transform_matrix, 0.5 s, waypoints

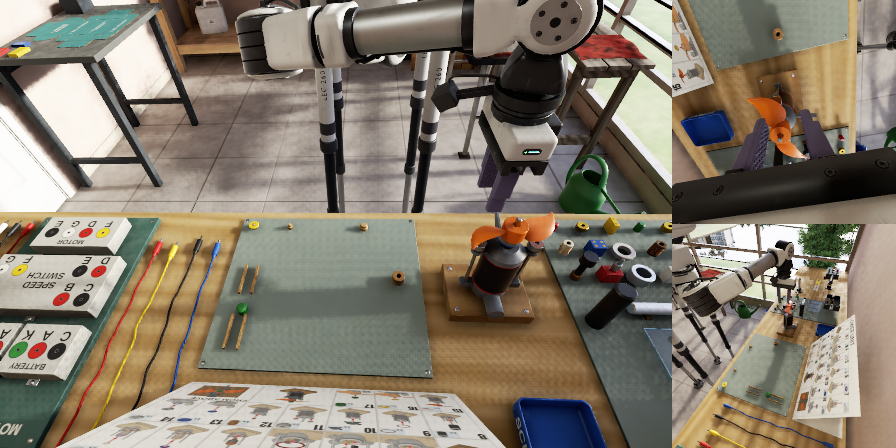R 701 142 244, 0 0 -100, -100 -2 0, 39. Base. Camera 1071 -28 582, -67 -9 -74, -7 100 -6
matrix: 0.023 -1.000 0.002 0.701 -1.000 -0.023 0.000 0.142 0.000 -0.002 -1.000 0.244; gripper: 0.039
base: 0.000 0.000 0.000

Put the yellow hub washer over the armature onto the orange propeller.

matrix: 0.090 -0.996 0.002 0.643 -0.996 -0.090 -0.001 -0.035 0.002 -0.001 -1.000 0.173; gripper: 0.033
